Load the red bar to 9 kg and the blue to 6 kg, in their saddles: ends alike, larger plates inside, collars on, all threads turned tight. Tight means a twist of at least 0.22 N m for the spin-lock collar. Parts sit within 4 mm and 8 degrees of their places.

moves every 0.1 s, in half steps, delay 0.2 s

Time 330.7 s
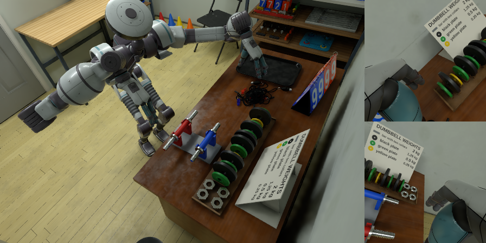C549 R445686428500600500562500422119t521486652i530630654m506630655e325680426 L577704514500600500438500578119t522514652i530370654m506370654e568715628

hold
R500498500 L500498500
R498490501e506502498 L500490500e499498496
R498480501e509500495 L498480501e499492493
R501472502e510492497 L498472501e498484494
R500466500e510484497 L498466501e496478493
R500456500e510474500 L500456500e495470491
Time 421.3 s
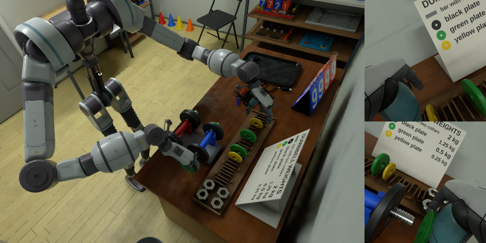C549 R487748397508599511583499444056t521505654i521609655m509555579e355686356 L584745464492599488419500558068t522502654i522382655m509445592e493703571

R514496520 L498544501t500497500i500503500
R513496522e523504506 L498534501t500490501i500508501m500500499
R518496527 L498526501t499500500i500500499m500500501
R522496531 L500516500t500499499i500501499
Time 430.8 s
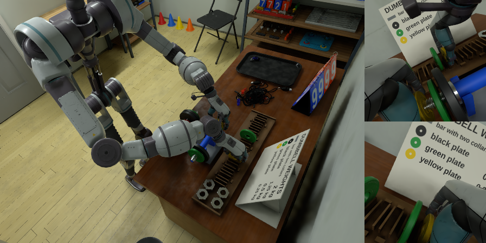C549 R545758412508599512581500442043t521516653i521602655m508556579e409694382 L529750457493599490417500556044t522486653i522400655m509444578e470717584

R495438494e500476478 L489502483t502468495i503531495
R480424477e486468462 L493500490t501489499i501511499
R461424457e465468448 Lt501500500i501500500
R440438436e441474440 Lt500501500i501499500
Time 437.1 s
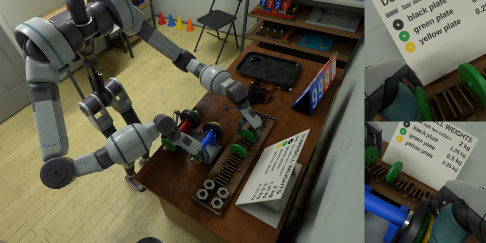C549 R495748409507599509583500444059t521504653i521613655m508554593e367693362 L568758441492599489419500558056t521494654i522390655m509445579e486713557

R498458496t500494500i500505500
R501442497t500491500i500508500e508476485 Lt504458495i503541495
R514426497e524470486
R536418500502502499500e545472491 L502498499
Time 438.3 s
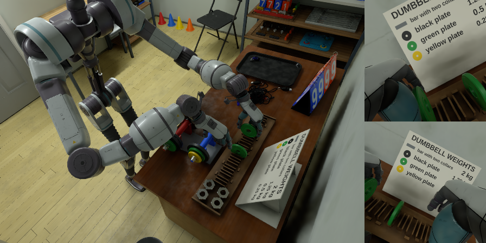C549 R526725413507599511582501443073t521494653i521621655m508554593e395686367 L568745445492599489419500558056t522494654i521390655m509445579e488711560

R587542522500502496500e563508551 L474486606
R575540517 L469490604
R552532510 L458500601
R530522507 L449506596501498502500
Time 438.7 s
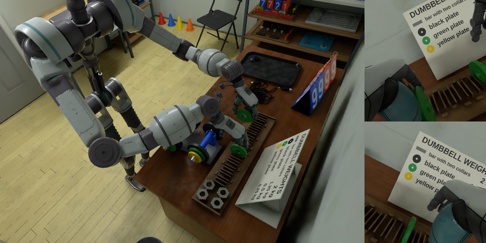C549 R545733418507599512581501442073t521494653i521621655m508554593e411686377 L564739465493599488418501557056t523494654i521390655m509445579e485708578

R513512503 L440510590
L429512582t501458494
L418516569
L411518555
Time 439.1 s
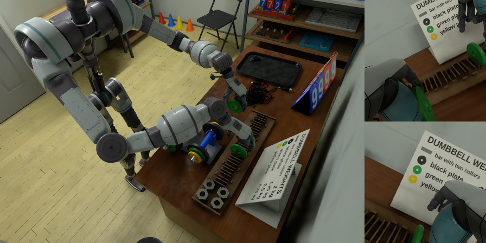C549 R551737419508599512581500442073t521494653i521621655m508554593e417687383 L551741486493599488418501557056t522494654i521390655m509445579e473703605

L403518539501498502500
L398520524
L394518510
L394516499
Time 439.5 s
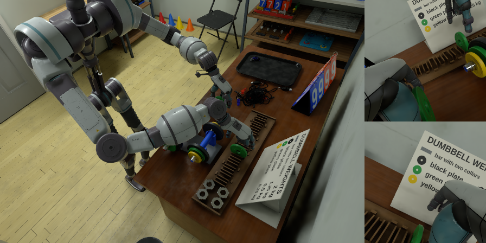C549 R551737419508599511581500442073t521494653i521621655m508554593e417687383 L534745494493599488417501556056t521494653i521390655m509445579e463701616

L403514488e452518510
L416512483e458522501
L439506485e471518496
L462504490e482512495
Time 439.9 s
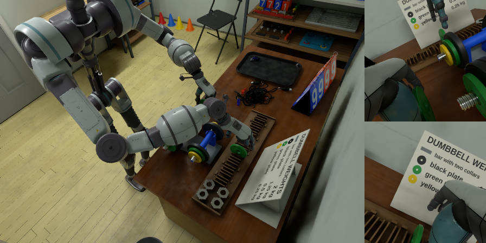C549 R551737419508599511581500442073t521494653i521621655m508554593e417687383 L511749493493599488417501556056t521494653i521390655m509445579e449705621

L484500495500498500500e495504498
hold
hold
L500496500
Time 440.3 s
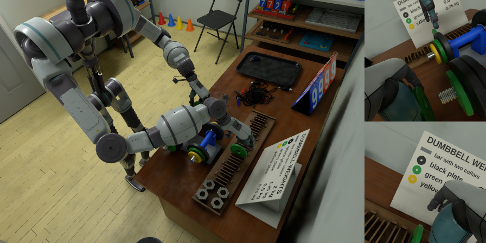C549 R551737419509599511581500442073t521494653i521621655m508554593e417687383 L506750492493599488417501555056t521494653i521390655m509445579e446707621

R500500500 L497496499500502500500
R500508500 L493496490500504500500
R499522503 L488498479502506499500
R499540503 L484498472
R500552500 L481496471500502500500
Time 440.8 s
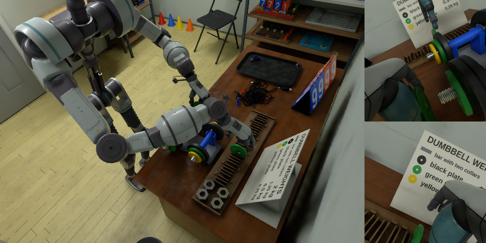C549 R551738419508599511581500442073t521494653i521621655m508554593e417688383 L505750491493599489417500556056t521494653i521390655m509445579e447707619

R500552500 L483496475
R498542501500500500500e499510507 L485496478
R498536501 L486496480
R499534498 L484496477
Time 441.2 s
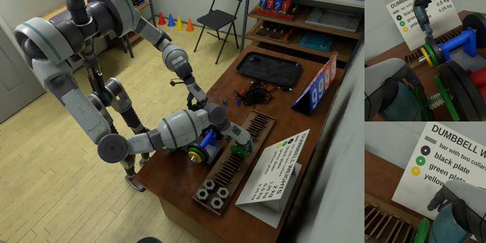C549 R551748419508599512581500442073t521494653i521621655m508554593e416692386 L502750485493599489418500558056t521494653i521390655m509445579e447712615

R500532500 L479498470
R499524498t500502500i500499500 L478498469
Rt500505500i500495500 L480498474
R500502500 L487500482t503468498i503531498
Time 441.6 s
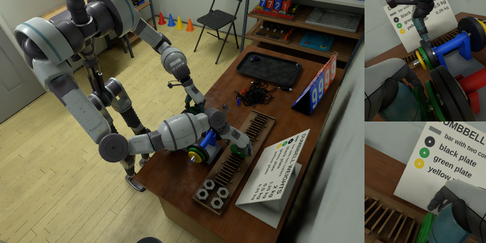C549 R551754419508599511581500442073t521494653i521621655m508554593e416693387 L499750481493599489418500558056t520494653i521390655m509445579e446715611

Rt500505500i500496500 Lt501489500i501511500
Rt500505500i500496500 Lt500501500i500499500
Rt500505500i500496500
Rt500504500i500496500 L499500498
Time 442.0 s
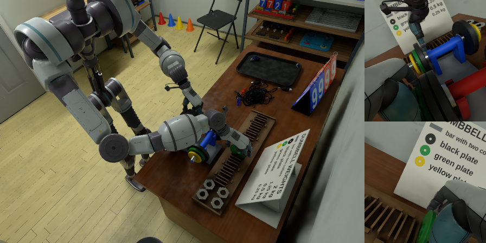C549 R551755419508599511581500442065t521500653i521616655m508554593e415694388 L496750477493599489418500558057t520494653i521389655m509445579e445718607

R500500500t500499500i500496500 Lt501500500i500500501
Rt500507501i500494501 Lt500502500i500498500
Rt501523500i502478500m500500497 Lt501508500i501493500m500501504
Rt502539496i503464497m500499496 Lt501511500i500490500m500501508
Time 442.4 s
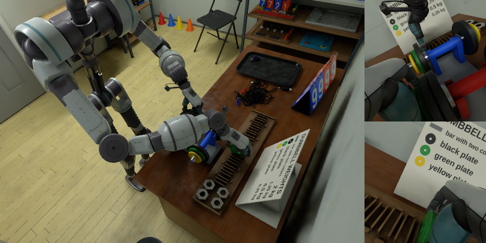C549 R551756419508599511581500442060t522503653i521612655m508554593e415694388 L496750477493599489418500558061t520497653i521387655m509445579e445718607

Rt502542495i504460495 Lt501507500i500493500m500502509
Rt502542495i504459495m500500496 Lt501502500i500498500m500500508
Rm500500496 Li500502500m500500506
Rm500500496 Lt500499500
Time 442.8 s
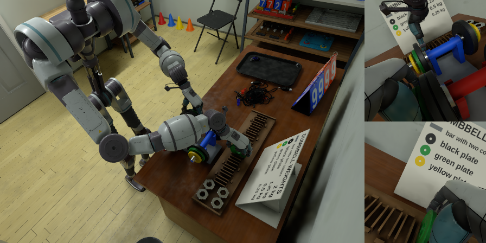C549 R551756419508599511581500442055t522506654i521610655m508553588e415694388 L496750477493599489418500558074t521507653i521377655m509446588e445718607

Rm500500496 Lt500499500m500500502
hold
Rm500500496
hold
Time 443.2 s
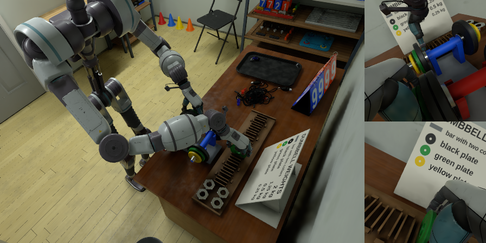C549 R551756419508599511581500442055t521506654i522610655m508554584e415694388 L496750477493599489418500558072t521505653i521379655m509446592e445718607

Rm500501497
hold
Lm500500501
Rm500501499
hold
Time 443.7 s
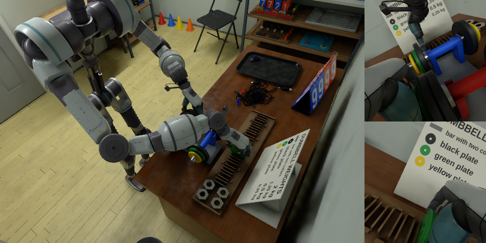C549 R551756419508599511581500442056t521506654i522610655m508555579e415694388 L496750477493599489418500558072t521505653i521379655m509446593e445718607

R500498500
R500488500
R500474500
R500452500
R498436496e504474480
R489418487e498468470
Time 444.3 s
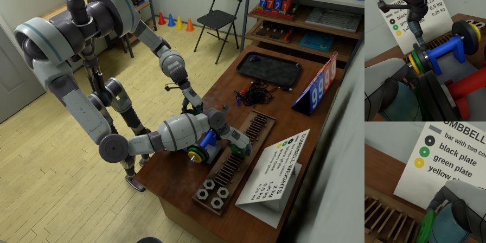C549 R551753419508599511581500442056t521506654i522610655m508556579e415694387 L496750477493599489418500558072t521505653i521379655m509446593e445718607

R477408476e487466460 L499498503
R458410465e471468450 L499488503
R443418457e456472442 L501474502
R427432451e440478438 L502456504
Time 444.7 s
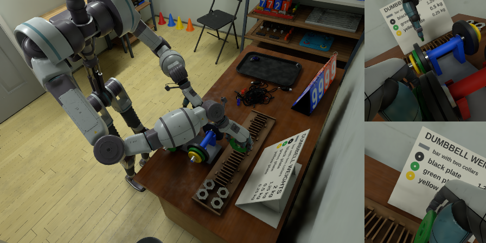C549 R548736416509599511581500442056t521506654i522610655m508555579e414688381 L496749477493599489418500558072t521505653i521379655m509446593e445717607

R417444449501498502500e430482439 L504440504
R407460452e420486441 L509422487
R401474457e411490446 L510414466
R395492463e405494451 L512416438504502498500
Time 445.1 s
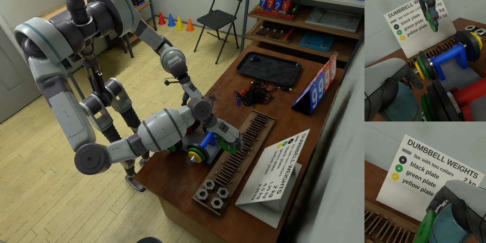C549 R533723406509599511582499442056t521506654i522610655m508555579e402684369 L497739478493599489418501558072t521505653i521379655m509446593e449716607

R393502468e399494458 L514422420
R391512473e397496464 L514434406504500498500
R393520482501498502500e396496471 L513442400504500498500
R392530489e397498477 L513450395504500498500
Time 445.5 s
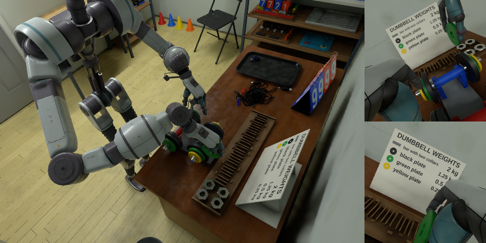C549 R511722399509599511582499442056t521506654i522610655m508556579e383682359 L500723464494599490419501558072t521505653i521379655m509446593e461719591

R394532494e399496481 L514452393504500498500
R396540502e402496486 L513466391504500498500
R397542508e406496491 L514474388503500496500
R401544516e410496498 L516486387503500496500
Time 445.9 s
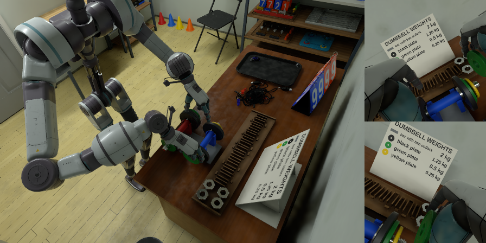C549 R489729397508599511582500443056t521506654i522610655m508556579e361682354 L502713443494600493419499558072t521505653i521379655m509446593e473722561

R402548524501498502500e416498501 L513500386503500496500
R408546534e425498506 L514516388503500496500
R411548542e434502510 L512534394503500496500
R425540551e449508514 L513550400
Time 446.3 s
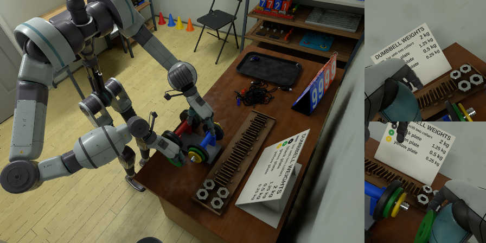C549 R469738400508599511582500443056t521506654i522610655m508556579e342682353 L506711419496600496419499558072t521505653i521379655m509446593e479719536

R438532555t504541495e465514515 L511564405500500496500e505486451
R460520546e483516511 L511578414500500496500e514482464
R477510531e495512507 L513584422500500496500e504488467
R492502515 L510594430501500497500e485500465
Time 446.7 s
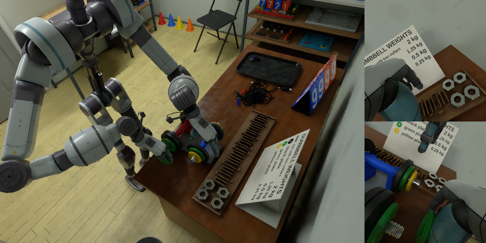C549 R454747411508599512583500444056t521506654i522610655m508555579e330683356 L508721398498600499419499558072t521505653i521379655m509446593e480716520

L507598437
L507596445499500498500
L505588455
L504568471
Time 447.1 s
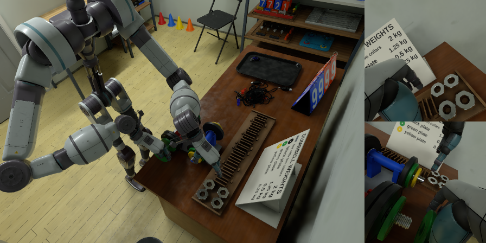C549 R452748414508599512583500444056t522506654i522610655m508556579e329685357 L510740384499600501419499558072t521505653i521379655m509446593e478714511

L501544484
L503522496499500498500
L500510500
hold
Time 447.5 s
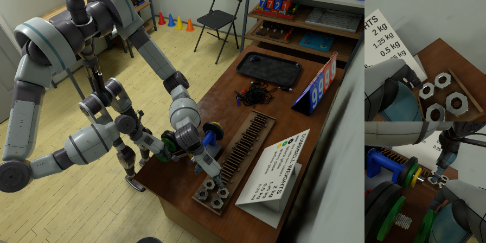C549 R452748414508599512583500444056t522506654i522610655m508555579e329685357 L511752378500600501419500558072t521505653i521379655m509446593e474715506

hold
Lt500499500i500502500
Lt500495500i500505500
Lt500492500i500508500
Lt500490500i500510500
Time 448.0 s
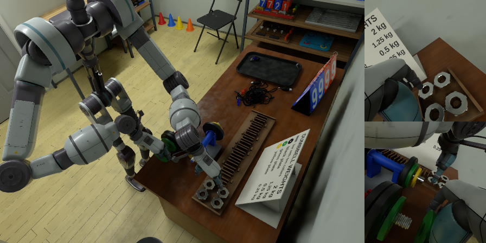C549 R452748414508599512583500444056t522506654i522610655m508555579e329685357 L511752378500600500419500558069t521503653i521382655m509446593e474715506

Lt500489500i500510500
Lt500489500i500511500
Lt500490500i500511500
Lt500490500i500511500
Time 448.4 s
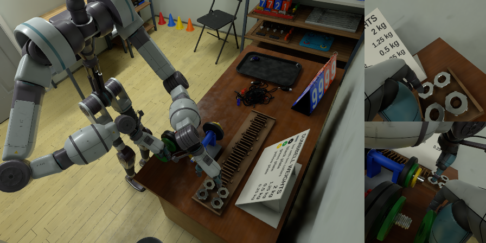C549 R452748414508599512583500444056t522506654i522610655m508555579e329685357 L511752378500600500419500558052t521492653i521393655m509446593e474715506

Rt502541494 Lt500492500i500505500
Lt500498500i500504500
Lt500498500
Li501504500
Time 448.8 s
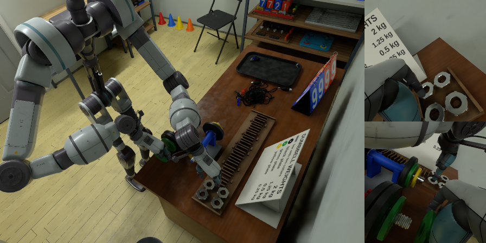C549 R452748414508599512583500444056t522506654i522610655m508555579e329685357 L511753378500600500419500558035t521481653i521404655m509446593e474715506

Lt501489498i502512498m500500497
Lt500498500i500499500m500499500
Li499496500
hold
Lt500502500
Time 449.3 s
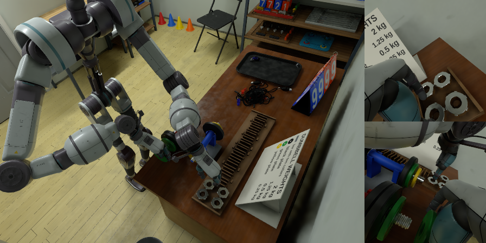C549 R452748414508599512583500444056t522506653i522610655m508556579e329685357 L511753378500600500419500558025t522475653i523412654m509446591e474715506

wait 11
L500500500
L500508500
L502520499
L503536501498500501500e496504506
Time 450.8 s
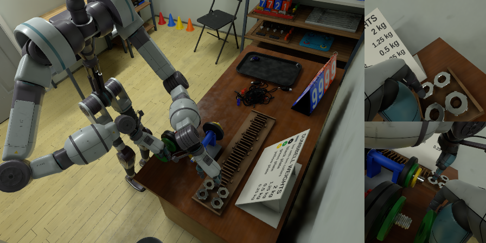C549 R452748414508599512583500444056t522506653i522610655m508555579e329685357 L511753378500600500419500558033t521479653i521405654m509445593e474715506

L503542501e495506509
L501542502e494508505
L500538500e492508502
L500530500e492506502
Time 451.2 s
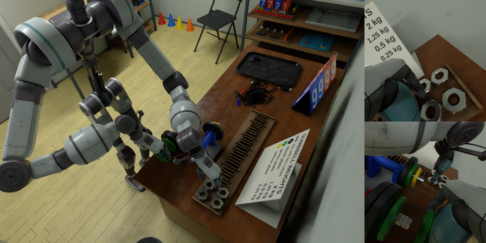C549 R452748414508599512583500444056t522506653i522610655m508555579e329685357 L512759378500600500419500558033t521479653i521405654m509445593e473716507

Rt501541495 L500520500e494502501
L498514501e496502502
hold
hold
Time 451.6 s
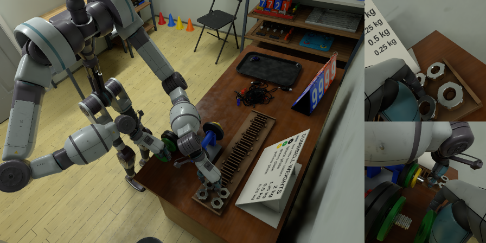C549 R452748413508599512583500444056t522506654i522610655m508556579e329685357 L512765378500600500419500558033t521479653i521406654m509445593e472717508

Lt500498500i500501500
R502496499 Lt500494500i500504500
L500506500t500499500
hold
Li501504500
